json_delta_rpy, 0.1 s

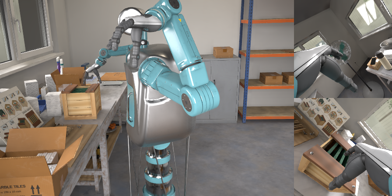R 294 -690 235, 0 0 -100, 98 -21 0, 71, tips 15 -11 123, 15 105 124, 6 44 75. L 215 563 571, 40 32 -86, -57 -64 -51, 96, tips 15 12 123, 21 -106 124, 4 -106 125. Base. Camera 309 1302 666, -19 -94 -27, -98 21 -3

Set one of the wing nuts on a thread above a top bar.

{"right": {"position": {"x": 10.2, "y": 9.1, "z": 0.0}, "rotation": {"roll": 0.0, "pitch": 0.0, "yaw": 2.4}, "grip": 0.52, "thumb": {"thumb_x": 0.0, "thumb_y": 3.7, "thumb_z": 0.3}, "index": {"index_x": 0.4, "index_y": -4.8, "index_z": 0.2}}}
